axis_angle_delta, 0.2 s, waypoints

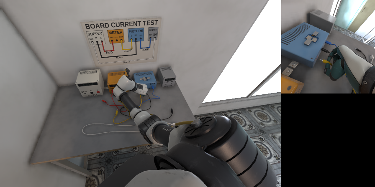R 500 -433 27, 27 -15 -95, -52 -85 -2, 0, tips 18 35 107, 19 55 108, 6 46 62, -10 43 55, -22 42 50. Base. Head -40 49. Camera 53 -55 685, 50 -42 -75, -64 -77 0

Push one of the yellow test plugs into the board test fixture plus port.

position: 0.6 -0.3 0.0; rotation: -0.65 -0.75 -0.12 0.1; gripper: 0.0; thumb: 0.2 0.7 -0.3; index: 0.1 -0.9 -0.5; middle: 0.0 -0.1 0.1; ring: 0.0 0.0 0.0; little: 0.0 0.0 0.0
